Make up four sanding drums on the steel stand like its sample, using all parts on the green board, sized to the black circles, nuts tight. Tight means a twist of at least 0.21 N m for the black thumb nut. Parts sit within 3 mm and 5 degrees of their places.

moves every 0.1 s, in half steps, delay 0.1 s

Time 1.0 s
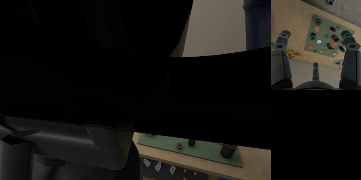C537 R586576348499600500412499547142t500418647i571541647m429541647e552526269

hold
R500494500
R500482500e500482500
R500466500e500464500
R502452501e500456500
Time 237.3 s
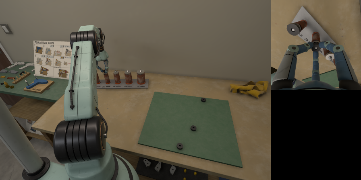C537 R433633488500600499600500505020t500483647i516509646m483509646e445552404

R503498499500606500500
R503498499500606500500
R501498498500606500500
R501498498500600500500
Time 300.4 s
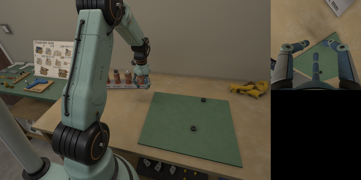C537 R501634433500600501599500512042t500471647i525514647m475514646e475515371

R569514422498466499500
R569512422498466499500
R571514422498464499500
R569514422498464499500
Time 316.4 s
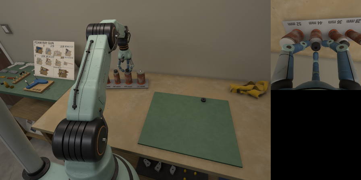C537 R473632484500600500416500554038t500473647i523514647m477513647e464545400

R500500500498390499500
R500500500500390500500
R500500500500392500500
R500500500498390499500
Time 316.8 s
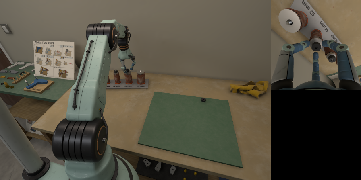C537 R473632484500600500403500474038t500473647i523514647m477513647e464546400

R500500500498392499500
R500500500500392500500
R500500500500398500500
R500500500500438500500
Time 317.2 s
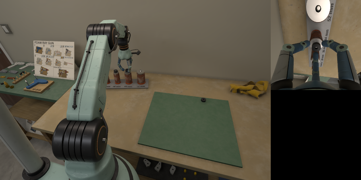C537 R473632484500600500453500412038t500473647i523514647m477513647e464546400

R500502500500478500500
hold
hold
R500500500500502500500t500505500i496497500m505498500
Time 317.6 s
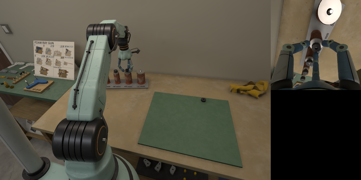C537 R473632484500600500470500405038t500473647i523514647m477513647e464546400

hold
R498500499500504500500t500505500i496497500m505497500
R498500499500506500500t500505500i495497500m505497500
R500498500500508500500t500505500m505497500
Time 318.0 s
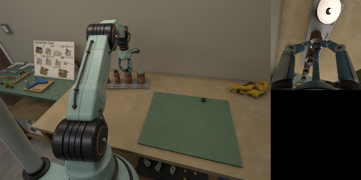C537 R473632484500600500468500405028t500478647i519511647m481511647e464546400

R502500501500512500500t500505500i495498500m505497500
R500500500500522500500t500503499i495498498m505497498
R500500500500536500500t500508496i488493494m512492493
R500500500500564500500t500511494i484491491m516490490
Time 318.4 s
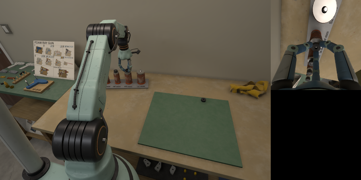C537 R473632483500600500455500411023t500481647i518510647m483510648e464546400

R500500500500592500500i484492491
R500500500502604501500t500511494i483493491m515490491
R500498500502606501500t500513494i481493490m517489490
R500498500500606500500t500514493i479492489m519488488
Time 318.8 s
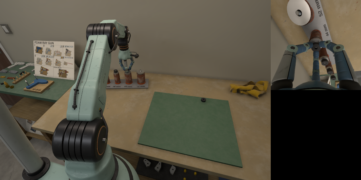C537 R473632483500600500409500460021t500482646i517508646m484510647e464546400

R499498502500606500500t500515492i479491488m520487487
R499498502500608500500
R500498500500608500500t500515493
R500498500502606501500
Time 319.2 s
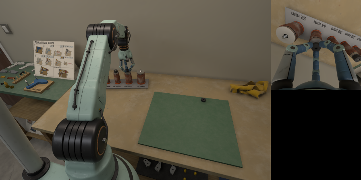C537 R473632483500600500408500538021t500482646i517508646m485509646e464546400

R499498502502608501500
R501498503500606500500
R501498503500606500500i479493489
R500498500502606501500
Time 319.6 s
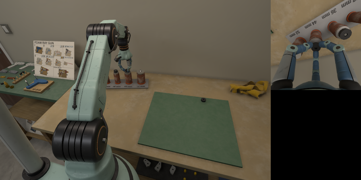C537 R473632483500600500464500593021t500482646i517508646m485509646e464546400

R500498500502606501500
R501498503500606500500
R501498503500608500500
R502498501502608501500
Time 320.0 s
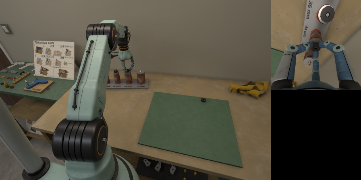C537 R473632483500600500543500590021t500482646i517508646m484508646e464546400

R502498501502606501500
R502498501500606500500
R502498501501606498500
R500498500501606498500
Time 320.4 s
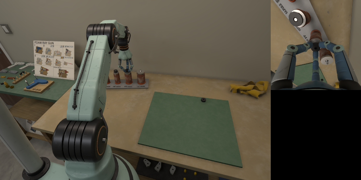C537 R473632483500600500595500531021t500482646i516508646m484508646e464546400

R500496500502608501500
R502496501502606501500
R502496501500606500500
R500496500500606500500
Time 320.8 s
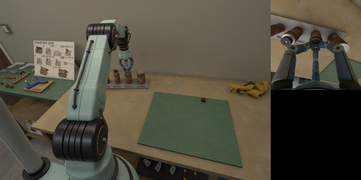C537 R473632484500600500588500452021t500482646i516509646m483509647e464546400

R500498500501606498500
R500496500501606498500
R500496500502598501500
R500496500502562501500
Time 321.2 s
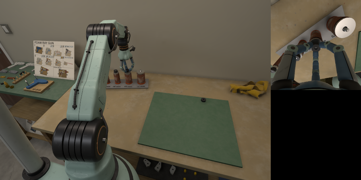C537 R473632484500600500527500404021t500483646i516510646m483509647e464546400

R500496500500522500500
Rt500512494i483493491m518490489
Rt500509496i486495494m515491492
Rt500508497i489496495m513493494
R500498500500498500500t500503499i496498498m505497498
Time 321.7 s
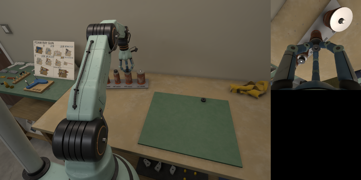C537 R473632484500600500509500400021t500482646i516510646m483509647e464546400

R500500500500496500500t500499500i501500500m499500500
R500500500500490500500t500497500i502501500m498501500
R500500500500478500500t500495499i504502499m496502499
R498500499500444500500t500492500i507503499m494504499
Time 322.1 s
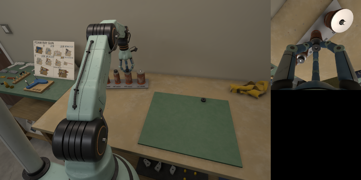C537 R473632484500600500515500401026t500480646i518511647m481510647e464546400

R499500497498410499500i505502500
R501500498498394499500m497502500
R500502500500390500500t500499500
R500502500500392500500
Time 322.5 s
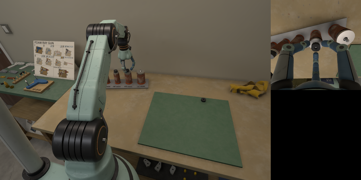C537 R473632483500600500574500433038t500473647i523513646m476514646e464546400

R500500500500394500500m501500500
R500498500500392500500
R502498501500392500500
R502500501498390499500
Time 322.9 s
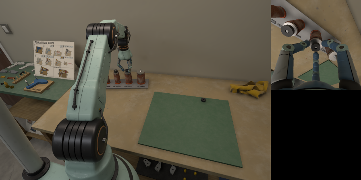C537 R473632483500600500600500508038t500473646i523513646m477514646e464545400

R500500500498390499500
R498500499500390500500
R500500500500392500500
R500500500498392499500
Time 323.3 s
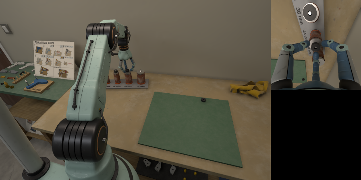C537 R473632483500600500561500579038t500473646i523513646m477514646e464545400

R500500500498390499500
R500500500500390500500
R500500500500392500500
R500500500498392499500
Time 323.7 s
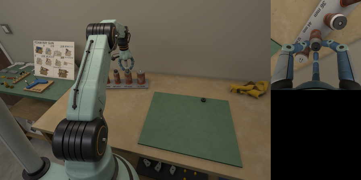C537 R473632483500600500483500599038t500473646i523513646m477514646e464545400

R499500502498392499500
R499500502500392500500
R500500500500392500500
R501500498498392499500
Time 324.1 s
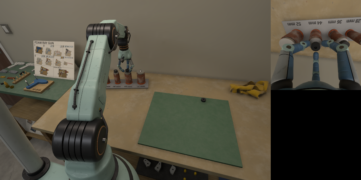C537 R473632484500600500416500555038t500473646i523513646m477514646e464546400

R500500500498390499500
R500500500500390500500
R500500500500390500500
R500500500500390500500
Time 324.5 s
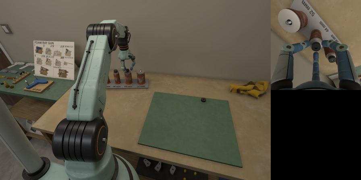C537 R473632484500600500403500474038t500473646i523513646m477514646e464546400

R500500500500392500500
R500500500499392497500
R500500500499400497500
R500500500500438500500
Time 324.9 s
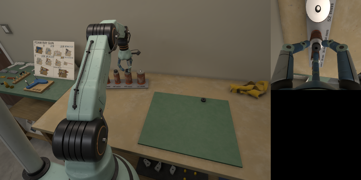C537 R473632484500600500453500412038t500473646i523513646m477514646e464546400

R501500498500478500500
hold
hold
R499500502t500504500i496498500m504498500
R499500502500502500500
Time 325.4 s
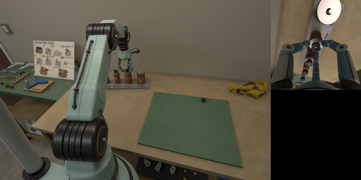C537 R473632483501600500470500405038t500473646i523513646m477514646e464546400

R500500500500504500500t500504500i496498500m504497500
R500500500500506500500t500504500i496498500m504497500
R500500500500508500500t500504500i496498500m504497500
R500500500500512500500t500504500i496497500m504498500
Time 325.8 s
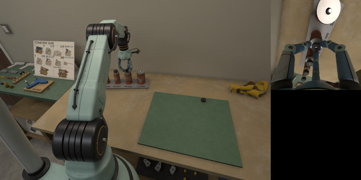C537 R473632484501600500467500406028t500478646i519511647m481511646e464546400

R500500500500522500500t500504500i499500500m500500499
R500500500502536501500t500501500i498499499m502499499
R500502500502566501500t500506497i490495495m509494495
R501500498500592500500t500511494i482491491m516490492
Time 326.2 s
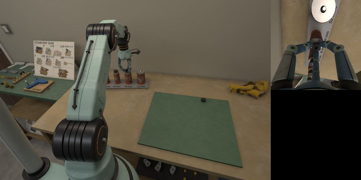C537 R473632484500600500451500413024t500481647i518510647m482511646e464546400

R500500500500604500500t500512494
R500500500502606501500t500513494i482491491m517491492
R500498500502606501500t500514493i480490489m518490490
R500498500499608502500t500515492i479490488m519490489
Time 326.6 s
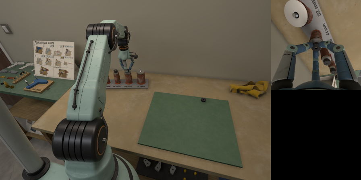C537 R473632484500600500405500469021t500482646i517509646m484509646e464545400

R500498500500608500500t500515493
R500498500502606501500
R500498500502606501500
R499498502500606500500
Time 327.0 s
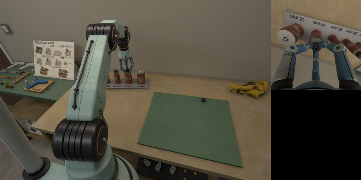C537 R473632483500600500412500548021t500482646i517509646m484508646e464546400

R499498502500606500500
R499498502502606501500
R499498502502606501500
R499498502502608501500
